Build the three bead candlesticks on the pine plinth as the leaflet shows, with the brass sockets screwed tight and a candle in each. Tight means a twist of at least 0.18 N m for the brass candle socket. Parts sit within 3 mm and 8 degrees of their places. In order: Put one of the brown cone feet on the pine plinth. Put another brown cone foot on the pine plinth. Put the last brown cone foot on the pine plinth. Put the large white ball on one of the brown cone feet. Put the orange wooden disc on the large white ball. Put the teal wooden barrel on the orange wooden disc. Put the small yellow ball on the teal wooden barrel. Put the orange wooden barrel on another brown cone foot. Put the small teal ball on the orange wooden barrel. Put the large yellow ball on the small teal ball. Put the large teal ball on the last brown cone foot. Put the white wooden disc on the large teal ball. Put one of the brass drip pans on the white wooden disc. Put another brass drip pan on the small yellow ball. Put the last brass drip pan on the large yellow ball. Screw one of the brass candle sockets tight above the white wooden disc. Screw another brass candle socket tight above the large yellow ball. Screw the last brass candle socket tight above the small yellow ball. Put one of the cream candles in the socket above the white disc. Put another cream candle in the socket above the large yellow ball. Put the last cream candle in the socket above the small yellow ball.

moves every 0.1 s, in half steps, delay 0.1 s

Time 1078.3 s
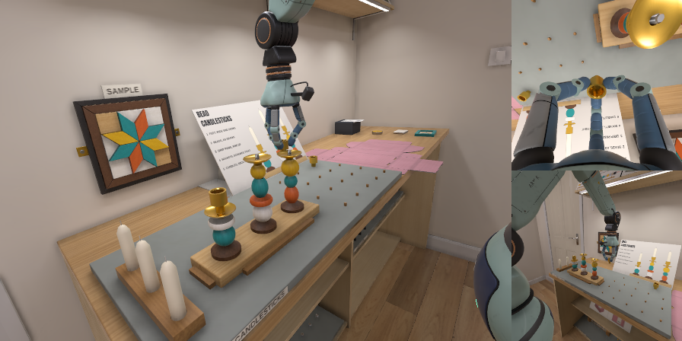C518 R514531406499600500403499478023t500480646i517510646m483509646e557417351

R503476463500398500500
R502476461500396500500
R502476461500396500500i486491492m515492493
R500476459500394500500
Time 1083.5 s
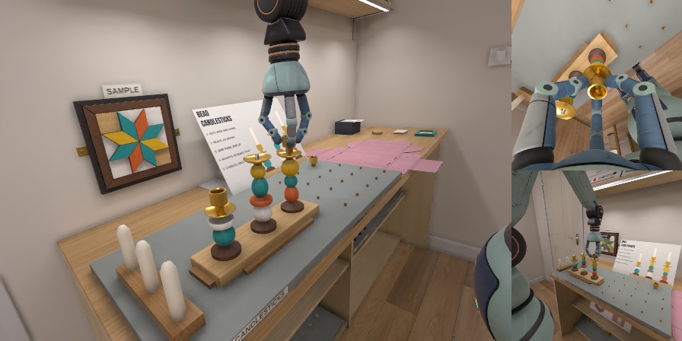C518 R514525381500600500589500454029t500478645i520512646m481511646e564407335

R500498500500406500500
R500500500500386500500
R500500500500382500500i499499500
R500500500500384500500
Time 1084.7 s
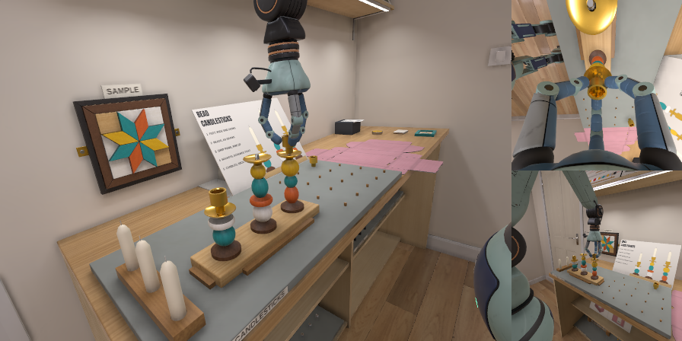C518 R515524381500600500467500594028t500479645i519511645m480511646e564407335

R500500500500382500500
R498500500500382500500
R498500500498382500500
R500500500498382500500
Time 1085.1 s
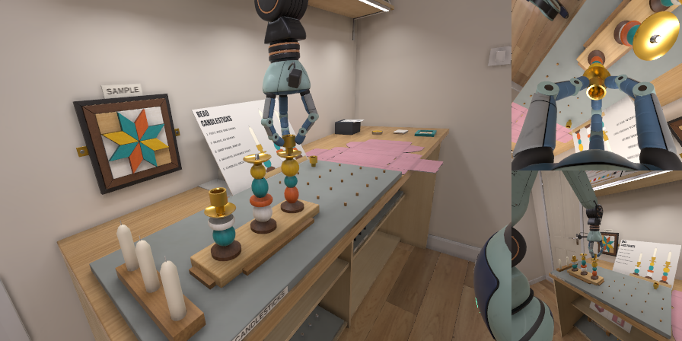C518 R514524381500600500406500534028t500478645i519511645m480511646e564407335

R500500500500382500500
R500500500500380500500
R500500500500382502500
R500500500500384502500
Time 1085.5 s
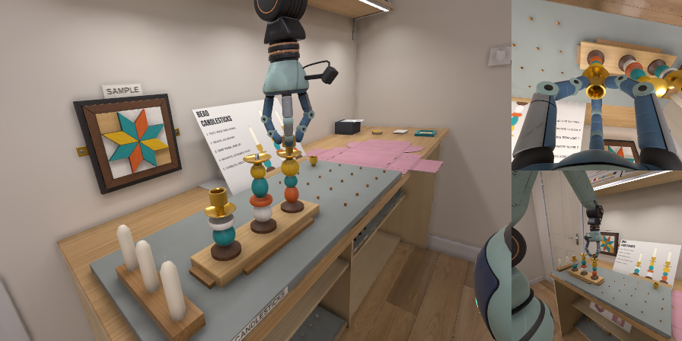C518 R515524381500600500415500448029t500478646i519511645m481511646e564407335

R500500500500380500500
R498500500500380500500t500502499
R498500500500384500500
R500500500500382502500
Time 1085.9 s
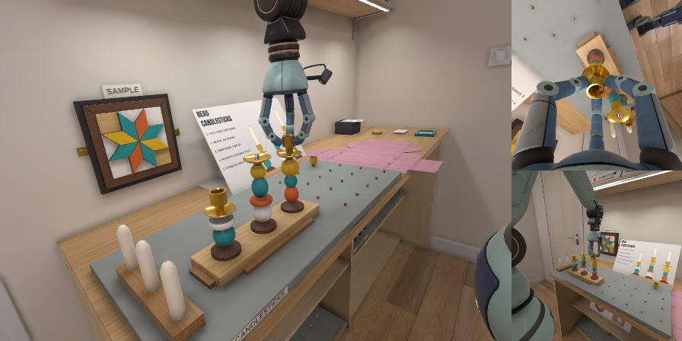C518 R514524381500600500487500401029t500478646i519511645m481511646e564407335

R500502500500392502500t500497501i502501501m503498500
R500502500500430500500
Rm503498501
Rm504498501
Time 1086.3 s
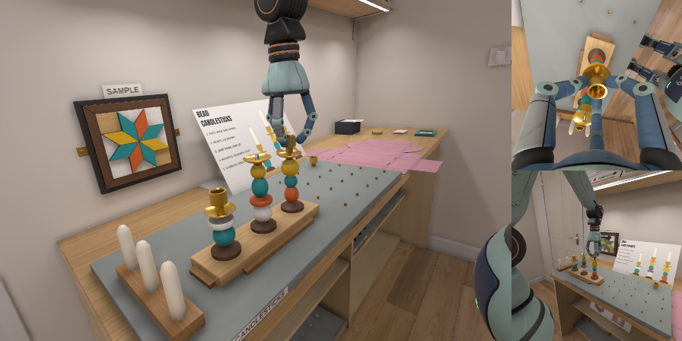C518 R514525381500600500557500418029t500477646i520512646m482510646e564407335

R502500500500500500500t500501500i497498499m503499499
Rt500507498i491494496m509495495
Rt500511496i485491493m514492491
Rt500511496i486491493m515492491
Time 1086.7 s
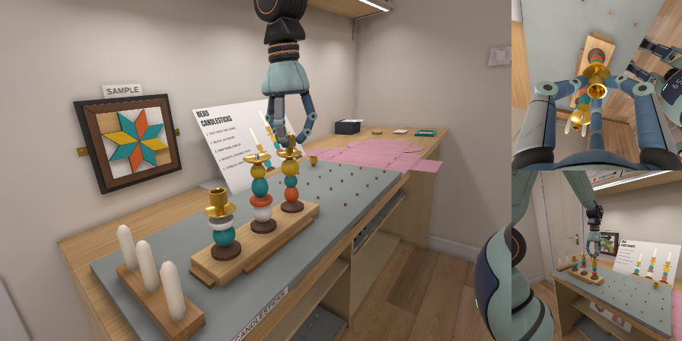C518 R514525381500600500559500419026t500477646i519511646m484509647e564407335

R500500500500520500500t500506497i491494495m511495494
R500500500500564500500t500506497i490494495m512495494
R500500502500602500500i490496496m510495495
R500500502500616500500i489496495m511494494
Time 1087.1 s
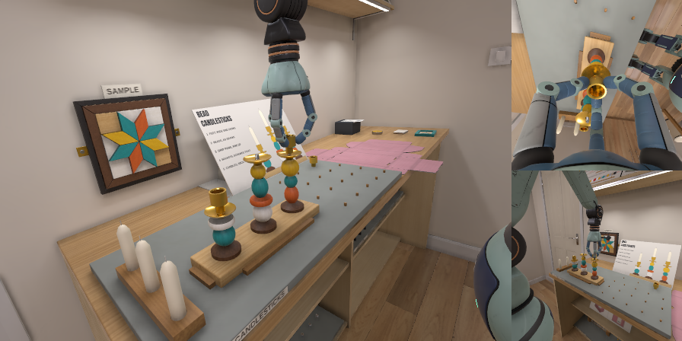C518 R514525381500600500540500408023t500479645i518509645m485509646e564407335

R500500500500618498500t500508497i487495494m512493493
R502502500500618498500t500509496i486493493m514492492
R502502500500620500500
R502500500500618500500
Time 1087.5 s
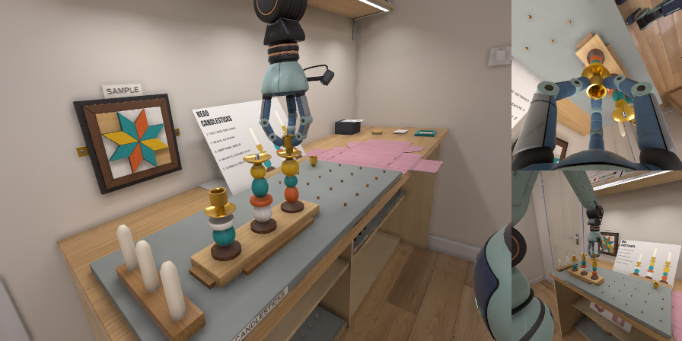C518 R514525381500600500454500411023t500479645i517510645m484508646e563408335

R502500500500618498500
R500502498500618498500
R500502498500620500500
R500500498500620500500
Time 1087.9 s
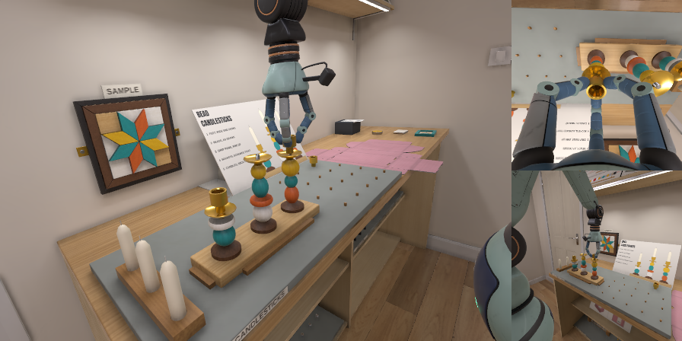C518 R514525382500600500402500480023t500479645i517510645m484508646e564408335

R500500498500620498500i487495494
R499502496500620498500
R499500496500618500500
R499500496500618500500
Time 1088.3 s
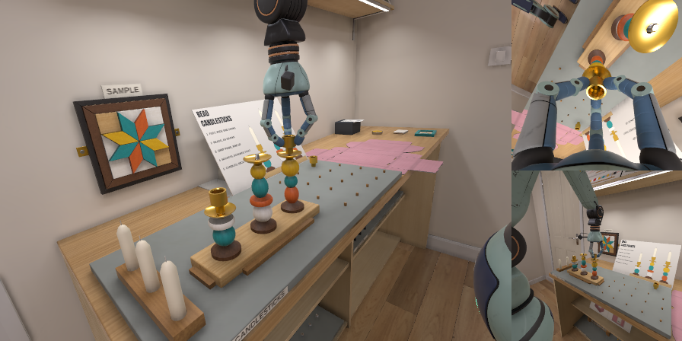C518 R515525382500600500423500564023t500479645i516510645m484508646e563408335

R497500496500616500500
R497500496500618500500
R498500498500620500500
R498500498500618500500
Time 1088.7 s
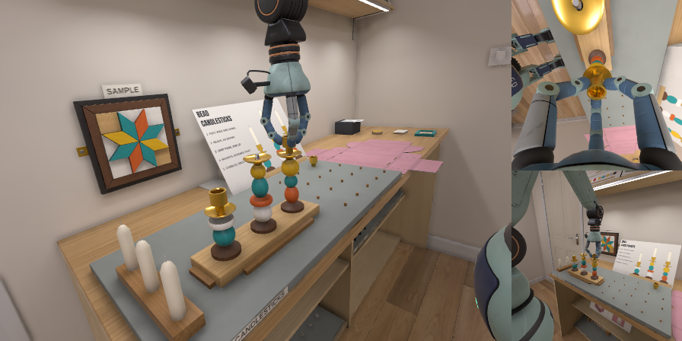C518 R515525381500600500502500600023t500480645i516511645m483508646e564408335

R498500498500618500500t500508497i488492494m516492491
R498500498500618500500
R496500499500616500500
R496500499502618500500
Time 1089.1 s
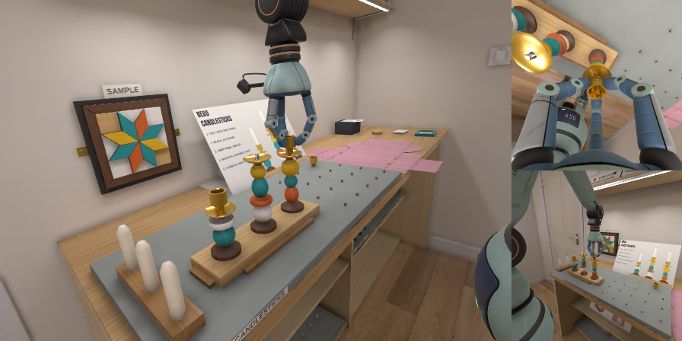C518 R515525381500600500579500561023t500480645i517511645m484509646e564408335

R496500501502618498500
R498500500500616500500
R498500500500602500500t500505498i492496496m509495496
R498500500500556500500t500501500i498499500m502499500
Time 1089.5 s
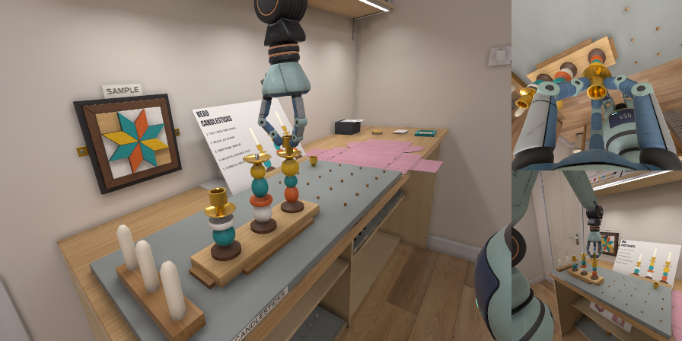C518 R515525381500600500597500477023t500480645i517510645m484509645e564408335

Rt500498500i501501500m498501500
R498498500500502500500i501501500
hold
R500500500
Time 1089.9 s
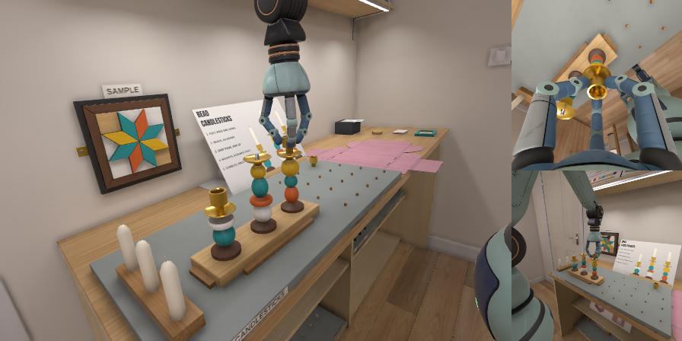C518 R514525381500600500589500454027t500478645i519512646m482510646e564408335

Rt500501500
hold
R500498500500480500500
R500498500500436500500i499499499
R500500500500400500500i499499500
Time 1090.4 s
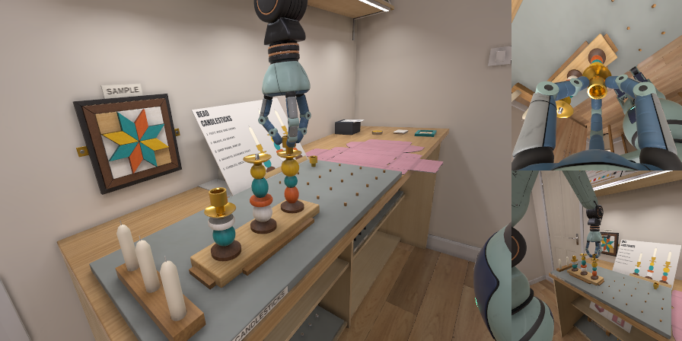C518 R515525381500600500594500466027t500479645i519512646m482510646e564407335

R500500500500384502500m501500500
R500500500498380502500
R500500500498382500500
R498500500500384500500i499499499
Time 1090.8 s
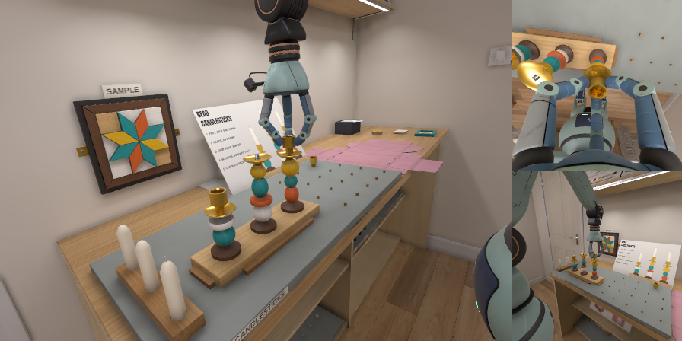C518 R515525381500600500587500549027t500479645i519512646m481510646e564407335

R498500500500380500500m502500499
R500500500500382502500
R500500500500382502500
R500500500500382500500m504500499
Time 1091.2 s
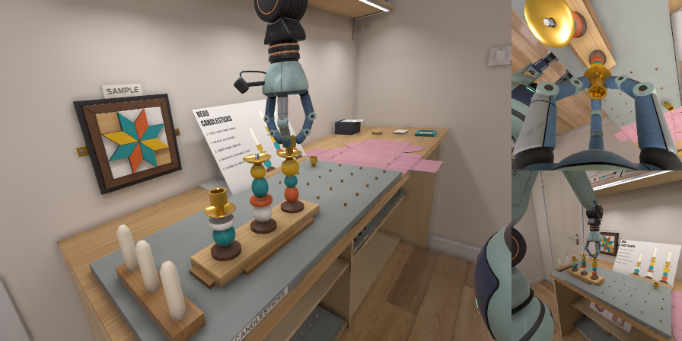C518 R515525381500600500516500599028t500479645i519512645m481510646e564407335

R498500500500382500500
R498500500498380500500m504499499
R500500500498384500500
R500500500500382500500m505499498
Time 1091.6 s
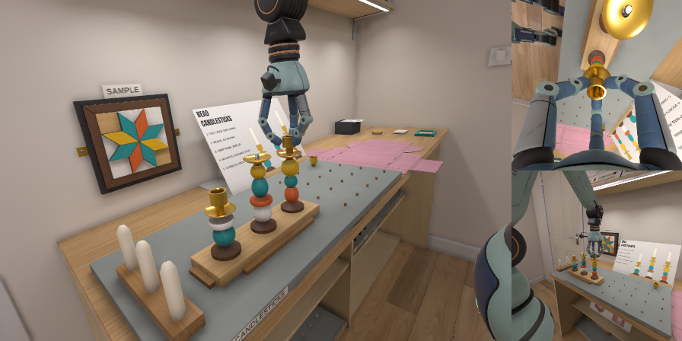C518 R515525381500600500433500574027t500479645i519511645m481510646e564407335

R500500500500382500500m505499498
R500500498500382500500
R500500498500384500500
R500500498500384500500t500501499
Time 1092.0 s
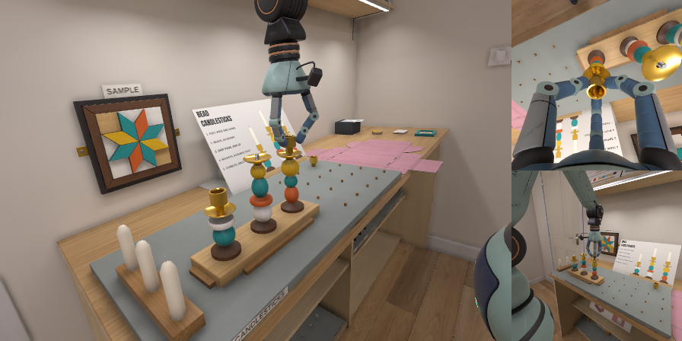C518 R515525381500600500400500494027t500478645i519511645m482510646e564407335

R500502498498382500500m505499499
R500502498498382500500
R500500500500380500500
R500500500500382502500t500502500m504500499
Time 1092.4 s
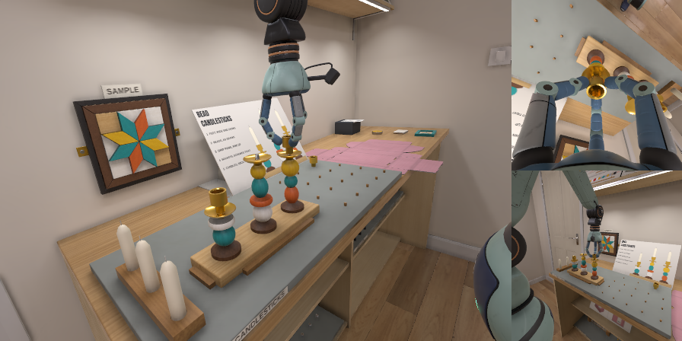C518 R514525381500600500442500419026t500478645i519511645m483509646e564407335

R500500498500382502500
R502500498500382500500
R502500500500382500500t500502499
R500500500500398500500t500501500i499498500m504498499
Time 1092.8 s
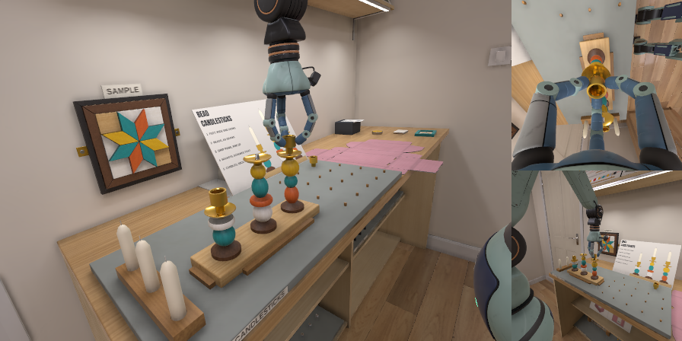C518 R514525381500600500527500404026t500478645i519512645m484510646e564407335

R500502500500446500500t500505498i493495497m508494496
R500502500500484500500t500510497i487492494m514491493
Rt500510496i487492494
Rm514493493
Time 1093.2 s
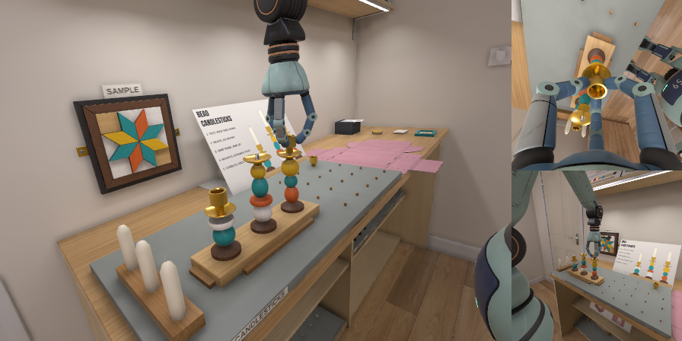C518 R514525381500600500559500419023t500479645i517511645m484508645e564407335

Rt500506497i492494496m510496495
Rt500505498i493494497m509496496
R500502502500520500500
R500502502500564500500
R500502502500602500500t500507497i491494496m510494495
R500502500500616500500t500508497i488494495m511493494
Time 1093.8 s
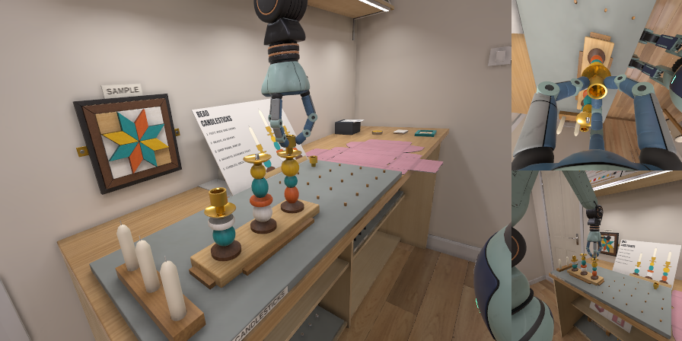C518 R514525381500600500540500408024t500479645i518510645m485509645e564407335

R502502500500618498500t500510496i487494494m513492493
R502502500500616498500
R502504500500618500500
R502504500500618500500
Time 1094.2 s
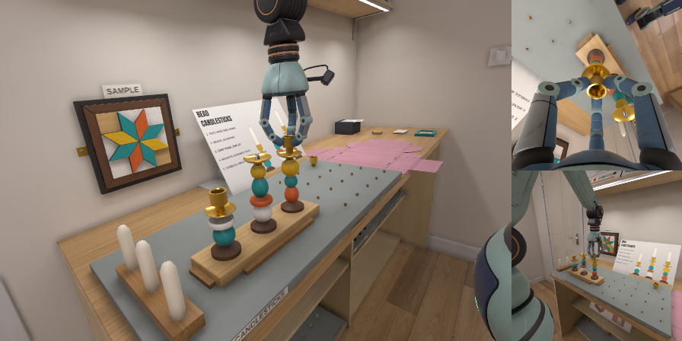C518 R514525381500600500454500411023t500479645i518510645m485509645e563408335

R502502498500618498500
R500502498500616498500
R500504498500620500500
R499502496500620500500
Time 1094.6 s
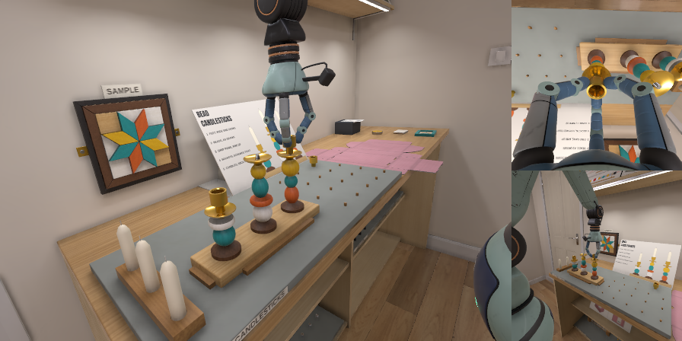C518 R514525382500600500402500480023t500479645i517510645m485508645e563408335

R499502496500620500500
R499502496500618500500
R499502496500618500500
R497502496500616500500
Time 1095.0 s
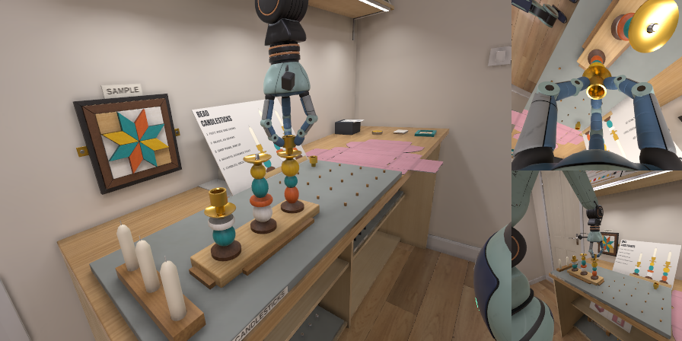C518 R515525382500600501424499564023t500480645i517510645m484509645e564407335

R497502496500618500500
R497502496500618500500
R497502496500620500500t500509496m514491492
R496502499500620500500
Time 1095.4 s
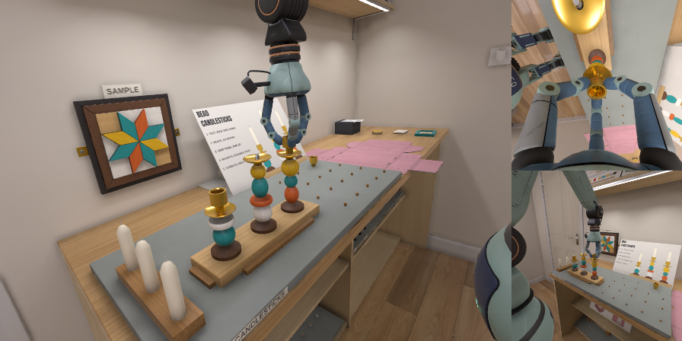C518 R515525381500600501501499600023t500480645i517511645m484509645e564407335

R496502499500616500500
R496502499500618500500
R496502499500618500500
R496502501500620500500
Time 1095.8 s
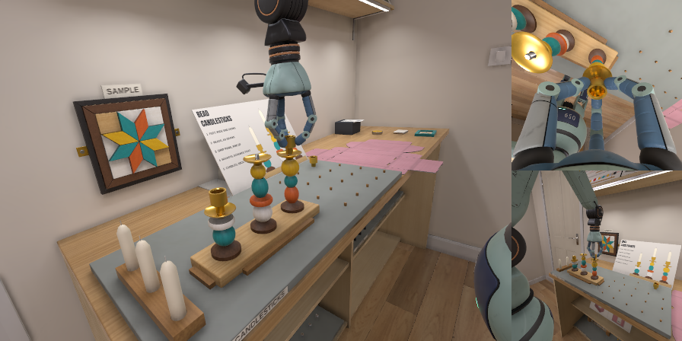C518 R515525381500600500579500561023t500480645i517511645m484509645e563408335

R498502500500620500500
R498502500502616500500
R498502500502598500500t500505498i492496497m508494496
R498502500500552500500t500501500i499499500m501499500
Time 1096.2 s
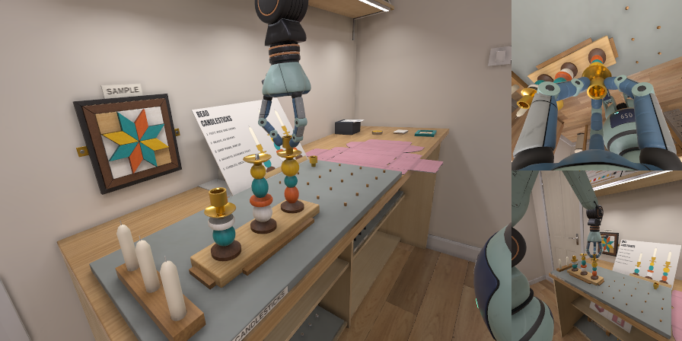C518 R515525381500600500597500476023t500480645i517511645m484509645e563408335

R498500500500516500500t500498500i501501500m498501500
hold
R498500500500482500500
R500498500500436500500
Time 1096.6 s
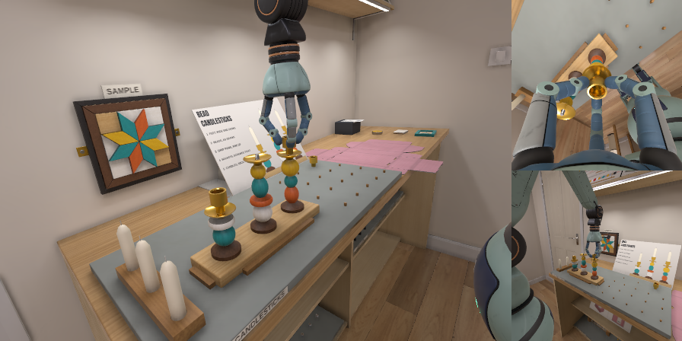C518 R515525381500600500589500454027t500478645i519512645m483510646e564407335

R500498500500396500500t500501500
R500500500498382500500m501500500
R500502500498382500500
R500500502500382502500
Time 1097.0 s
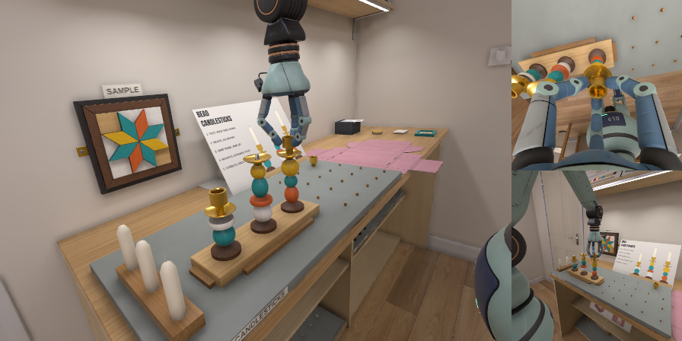C518 R515525381500600500598500518027t500479645i519513645m482510645e563408335

R498500500500384502500
R500500500500382500500
R500500500500380500500m503500499
R498500500498382500500
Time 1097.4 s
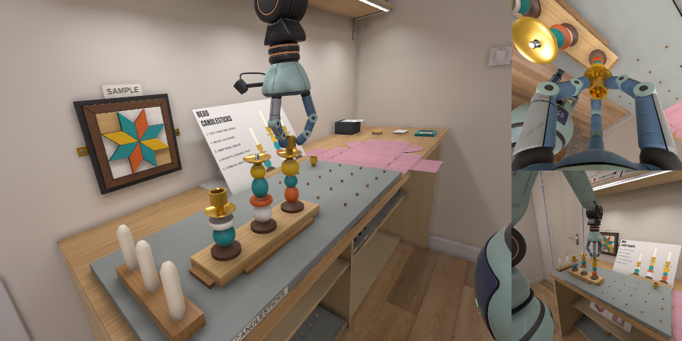C518 R515525381500600500548500588028t500479645i519512645m481510646e564407335

R498500500498380500500
R500500500500382500500i499499500m504499499
R500500500500384502500
R498500500498382500500
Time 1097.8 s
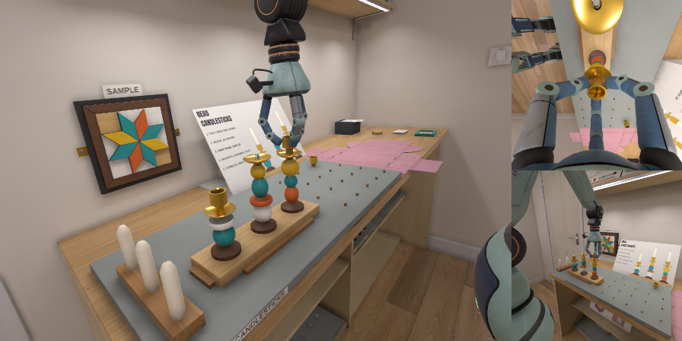C518 R515525381500600500461500592027t500479645i519512645m481510646e564407335

R498500500500380500500m505499498
R498500500500382500500
R500500498500382500500
R500500498498382500500m505499498
